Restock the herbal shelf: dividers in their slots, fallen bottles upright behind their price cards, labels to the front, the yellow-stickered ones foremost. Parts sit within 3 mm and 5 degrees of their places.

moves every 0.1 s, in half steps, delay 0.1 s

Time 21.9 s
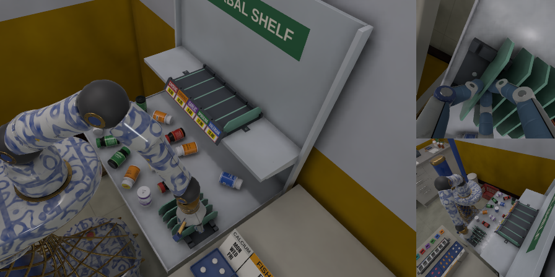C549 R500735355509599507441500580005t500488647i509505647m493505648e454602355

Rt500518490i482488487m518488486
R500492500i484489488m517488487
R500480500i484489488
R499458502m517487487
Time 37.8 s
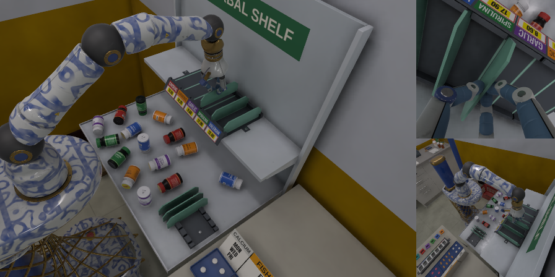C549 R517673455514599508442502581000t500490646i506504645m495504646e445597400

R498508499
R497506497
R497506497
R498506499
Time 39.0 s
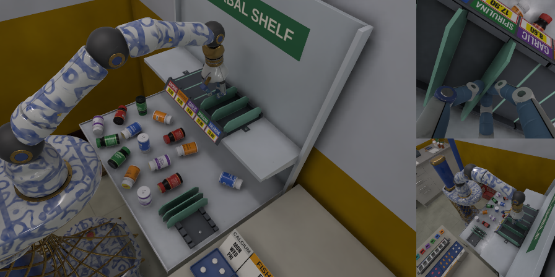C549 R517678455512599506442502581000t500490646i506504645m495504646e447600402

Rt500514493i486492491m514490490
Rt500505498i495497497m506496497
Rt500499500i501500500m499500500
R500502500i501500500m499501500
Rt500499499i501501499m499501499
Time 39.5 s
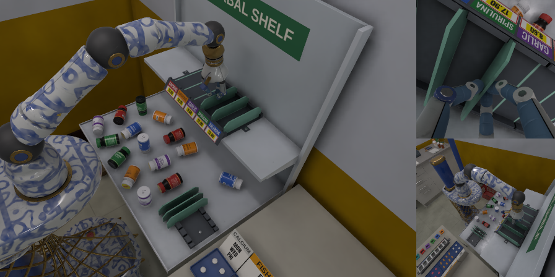C549 R517678455512599506442502581004t500488647i507505646m494505647e447600402

Rt500498499i502501499m498501499
Rt500495500i505502500m495502500
Rt500493500i507503501m492503501
Rt500496500m493503501
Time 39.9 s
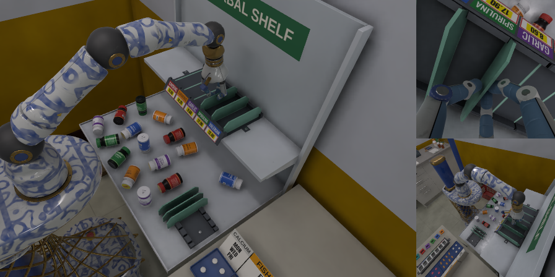C549 R517678455512599506442502581011t500484647i511507645m490507646e447600402

Ri504502501
hold
hold
Rm499500500
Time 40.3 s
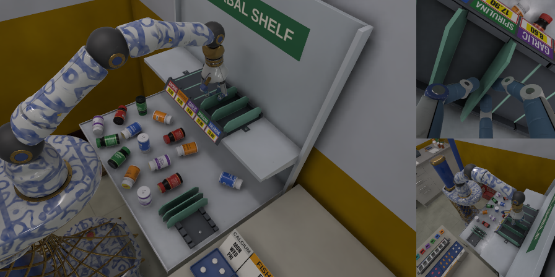C549 R517678455512599506442502581020t500481646i515509646m485510647e447600402

hold
R500494500
R500482500
R495470493
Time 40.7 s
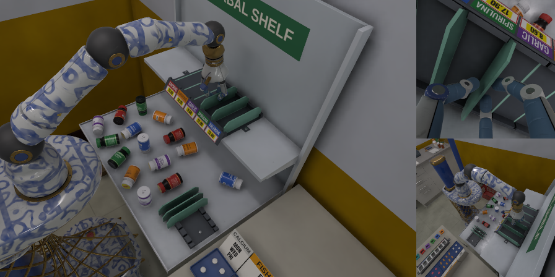C549 R517677455512599506442502581021t500481646i515509646m484510647e447600402

R484464479
R469468456
R453482428
R444502408
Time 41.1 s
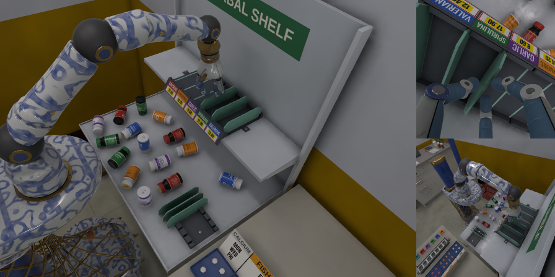C549 R512671448513599507442502581021t500481646i515509646m484510647e442593397

R446522396
R457540392
R467556392
R474566393497500503500
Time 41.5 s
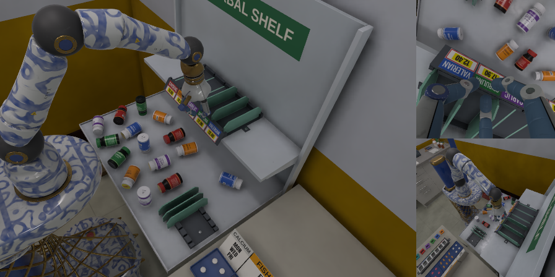C549 R501677425513599507442502581021t500481646i515509646m484510647e431580384

R481572397
R485574402499498504500
R486576401
R487576402
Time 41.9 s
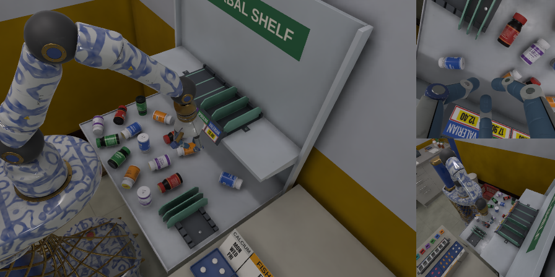C549 R496693402510599507441501581021t500481646i515509646m484510647e431579376

R487578402
R487580402
R490580404499500502500
R490576414
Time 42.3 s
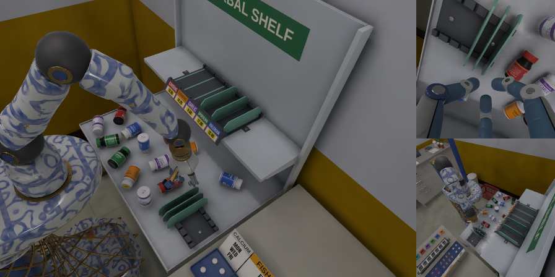C549 R493711380510599507441500581021t500481646i515509646m484510647e438583366

R493568430
R494554454
R496538479
R498524493
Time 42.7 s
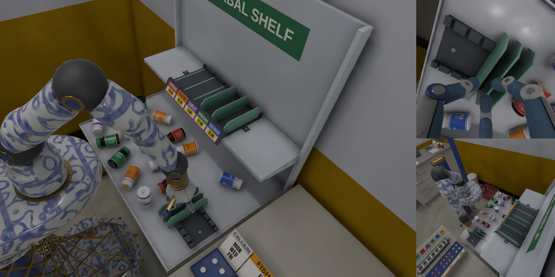C549 R491725367509599507441500580021t500481646i515509646m484509647e446591357

hold
hold
hold
R502500501500498500500
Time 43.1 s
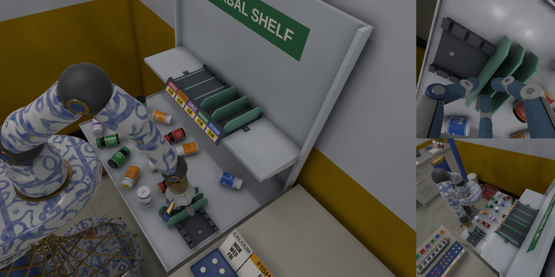C549 R491727367509599507441500580021t500481646i515509646m484510647e447593356

hold
R499498502
R498500506500502500500
R498516506
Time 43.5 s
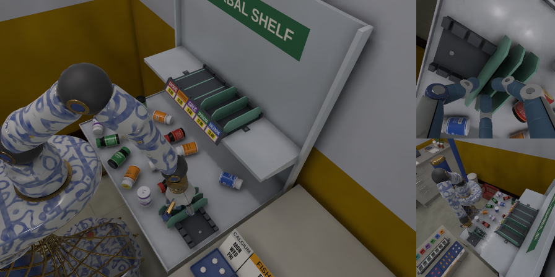C549 R491727367509599507440500580021t500481646i515509646m484509647e447593356

R497534503
R499536502
R500526500
R500512500
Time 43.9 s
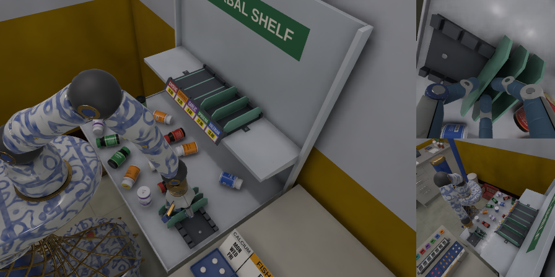C549 R491734368509599507441500580021t500481646i515509646m484510647e451597357

R500504500
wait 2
Rt500502500i499499500m502499500
Rt500505500i497498500m504497500
Ri496498500m504497500
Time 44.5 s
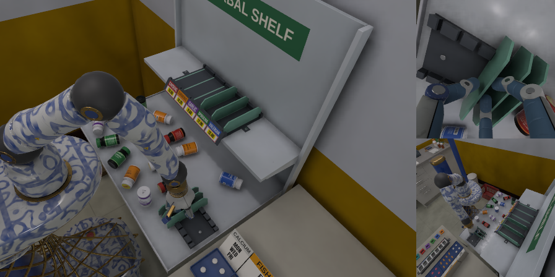C549 R491735368509599507441500580020t500482646i515509646m484509647e452598357

Rt500505500i496498500m505497500
Rt500505500i496498500m505497500
Rt500505500i496498500m505497500
Rt500500499i496498500m505497499
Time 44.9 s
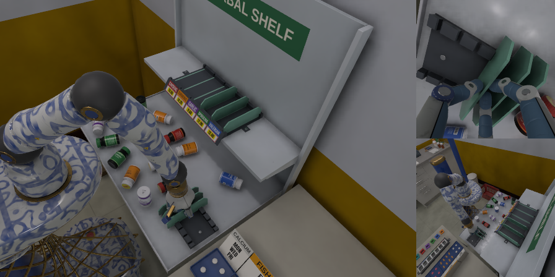C549 R491735368509599507441500580009t500488647i511507646m490506647e452598357

Rt500499499i496497500m506496499
Rt500505498i497498498m505497497
Rt500512495i490494493m511493492
Rt500518492i484490488m517489487
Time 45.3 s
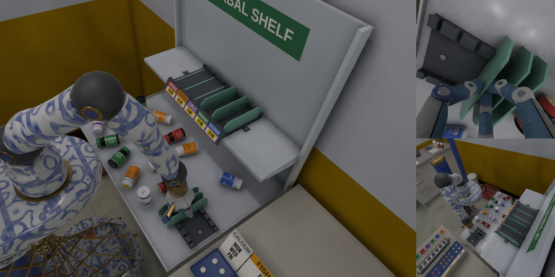C549 R491735368509599507441500580004t500487647i508505647m494504647e452598357

Rt500518491i482489487m519488486
R500498500
R500486500t500516491
R499468502m518487486
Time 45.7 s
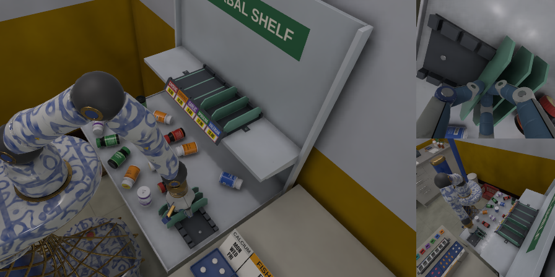C549 R491735368509599507441500580001t500490646i506505645m495505646e452598357

R499438502
R499412504
R494392521503500500500e429432511
R488380540504500498500
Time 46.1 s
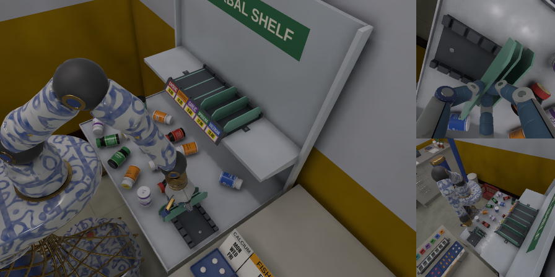C549 R491722368509599507441500580000t500490646i506505645m495505646e444589357

R482384560505498497500
R480392574505498497500
R483400584507498498500
R485404591507498498500
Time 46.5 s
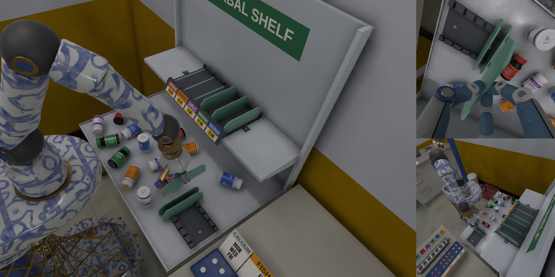C549 R488696380513599509440500580000t500490646i506505645m495505646e425575364

R489408599507498498500
R493414603507498498500
R501420607
R505428610504500498500
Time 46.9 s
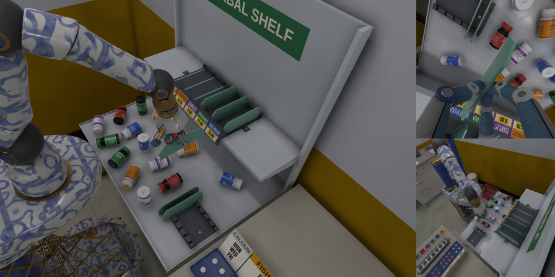C549 R485676402515598514439498580000t500490646i506505645m495505646e412570370

R516438616
R522450621
R531472623500500503500
R537488628497500503500
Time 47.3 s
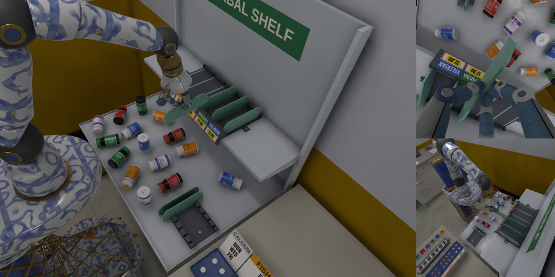C549 R489662427516598515440498580000t500490646i506505645m495505646e416571376

R545508628495502503500
R548524622493502505500
R546534602493502505500
R541538583495502503500
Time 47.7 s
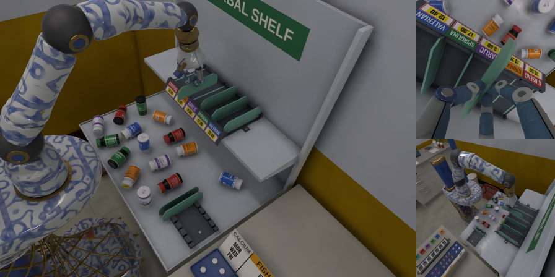C549 R499663455512599510441499580000t500490646i506505645m495505646e435584392

R531534554
R523526526
R512512507501500498500
R504504501
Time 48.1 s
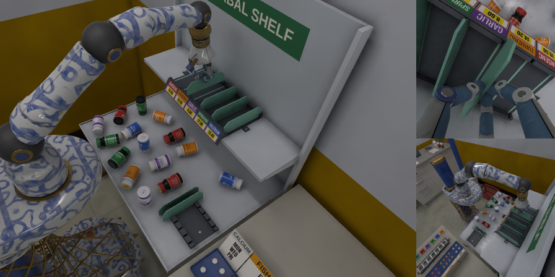C549 R506670467510599507441500581000t500490646i506505645m495505646e444598404

hold
hold
hold
hold
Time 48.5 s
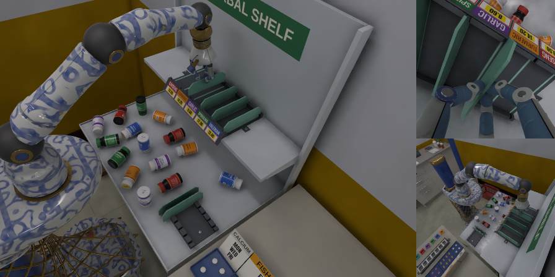C549 R506671468510599507441501581000t500490646i506505645m495505646e444599405

R502500501
R503502503501500496500
R505506504501500493500
R505506504501500493500
R505508504499500494500
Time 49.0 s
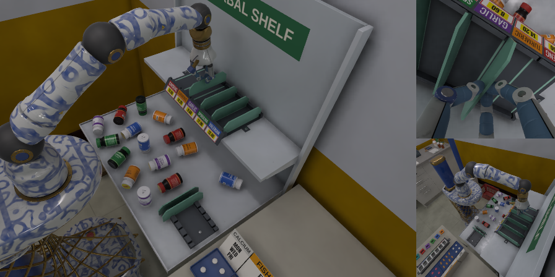C549 R507671468513599507441502581000t500490646i506505645m495505646e444598405

R502510501501500496500
R498510499
R498508499501500498500
R498506499
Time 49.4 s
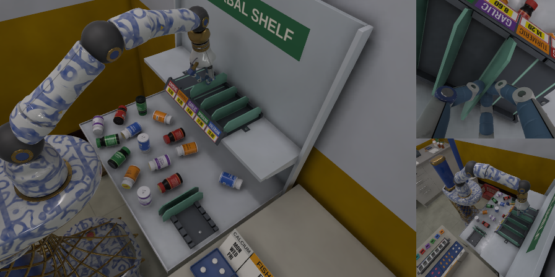C549 R508673469516598508441503581000t500490646i506505645m495505646e443598405

R497506497
R497504497
R498504499
R500508500499500502500
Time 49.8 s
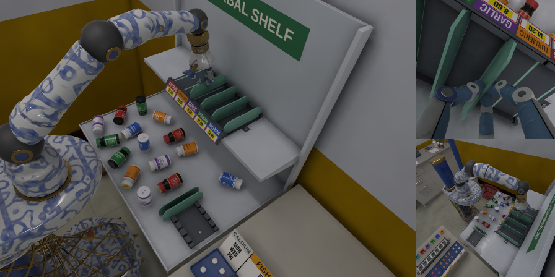C549 R507675468517598508441503581000t500490646i506505645m495505646e443597404

R502510501497500503500
R503510503496500505500
R503508503
R503506500499500502500
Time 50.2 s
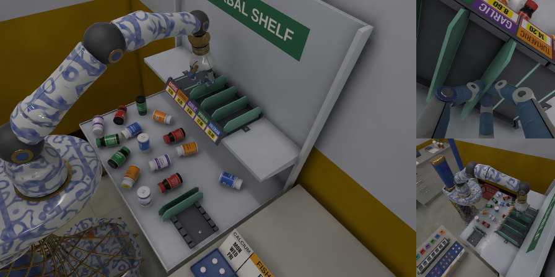C549 R507677469514599506441504581000t500490646i506505645m495505646e444600406

R501504498499500502500
hold
hold
Rt500510495i490493493m511493492
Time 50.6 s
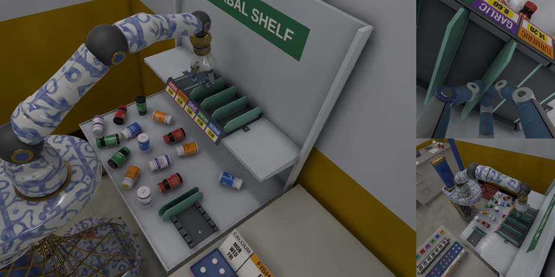C549 R508678469513599505441504581003t500489647i507506646m494505646e445601406

Rt500502499i498499499m502499499
Rt500499500i501500500m499500500
Rt500499500i501500500m499500500
Rt500498500i502501500m498500500
Rt500498500i502501500m498501500
Rt500493499i506503500m491504500
Ri506503501m491504500
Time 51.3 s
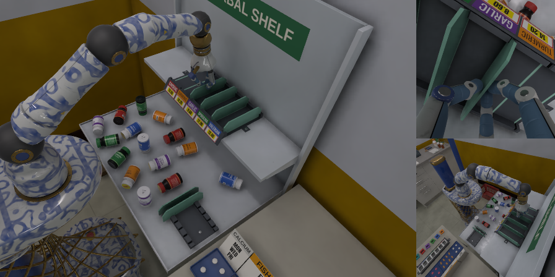C549 R508678469513599505441504581008t500486647i509507646m492506646e445601406

Rt500496500i506502501m493502500
hold
hold
hold
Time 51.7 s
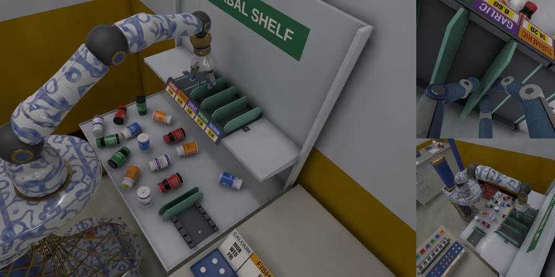C549 R508678469513599505441504581021t500481647i515509647m484509646e445601406

hold
hold
hold
hold
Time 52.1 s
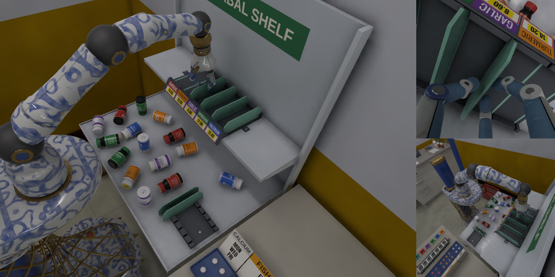C549 R508678469513599505441504581021t500481647i516509647m484509646e445601406

hold
hold
hold
hold
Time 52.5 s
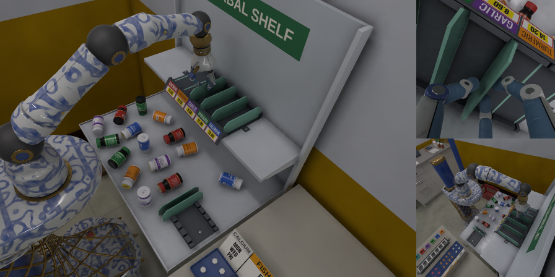C549 R508678469513599505441504581021t500481647i516509647m484509646e445601406

hold
R500486500
R498470496
R489462478
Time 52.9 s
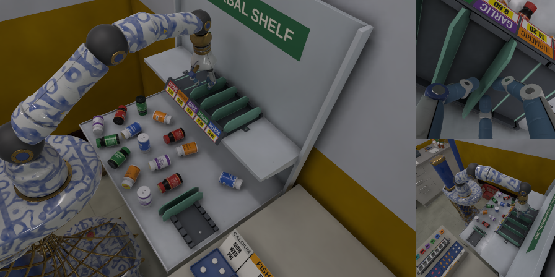C549 R508676469513599505441504581021t500481647i516509647m484509646e445601406

R479462457
R464470427
R454486398502498501500
R456510384
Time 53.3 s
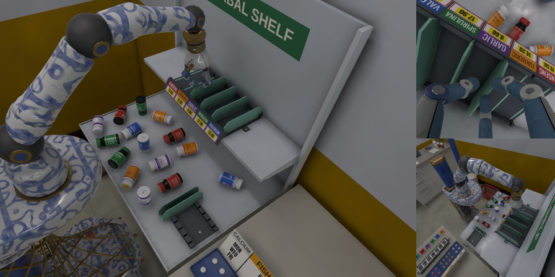C549 R502669456514599506441503581021t500481647i516509647m484509646e439590398

R462532379
R471550383
R479562387
R483572388499500504500
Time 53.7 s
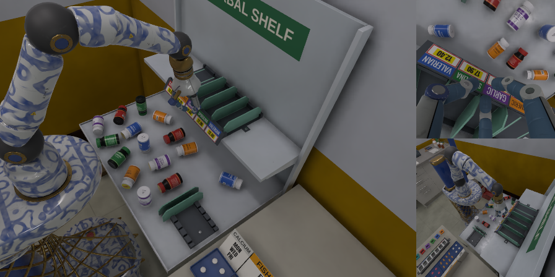C549 R493677430513599507441502580021t500481647i516509647m484509646e429578383

R488574395
R490580396
R491582397
R493582398499500502500
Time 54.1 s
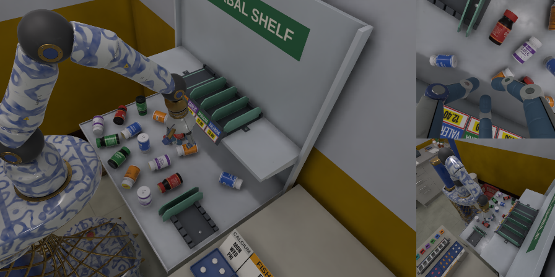C549 R490695406512599507440501580021t500481647i516509647m484509646e429577374

R494582400
R494584400499500502500
R493584404
R495574421
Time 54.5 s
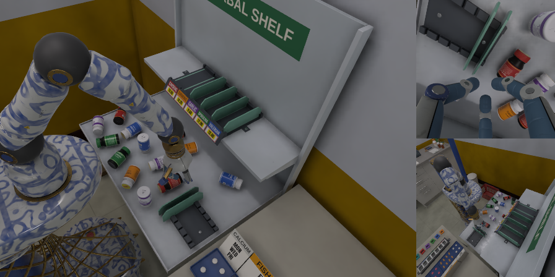C549 R488714384510599507440500580021t500481647i516509647m484509646e438583365

R495564439499500502500
R496548463
R499532486
R500516497
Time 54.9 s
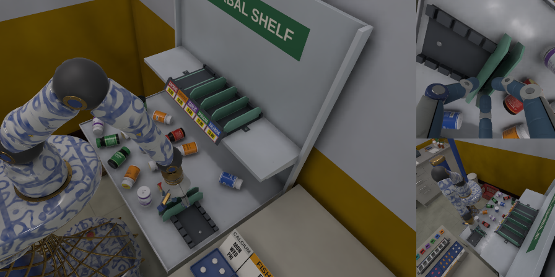C549 R487726373509599507440499580021t500481647i516509647m484509646e446591357

hold
hold
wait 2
R497498503500502500500
R495500506
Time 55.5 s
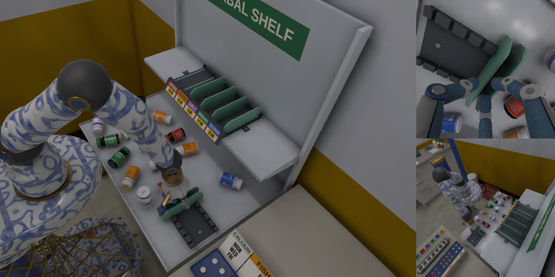C549 R487728373509599507440500580021t500481647i516509647m484509646e447592358

R496516505
R499532502
R499534502
R499526502501502498500
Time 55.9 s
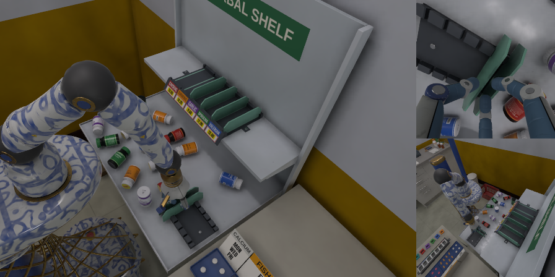C549 R486731374509599507441500580021t500481647i516509647m484509646e449594359

R500512500
R500504500500500500500
R500500500
hold
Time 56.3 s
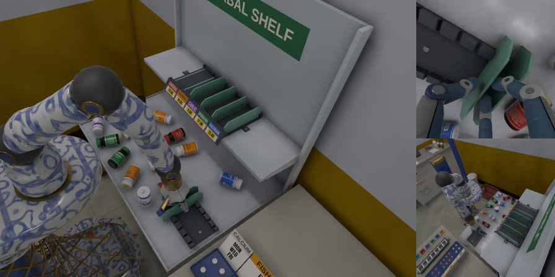C549 R486735374509599507441500581021t500481647i516509647m484509646e452597360

Rt500503500i498499500m502499500
Rt500505500i496498500m504498500
Rt500505500i496498500
Rt500505500i495498500m504498500
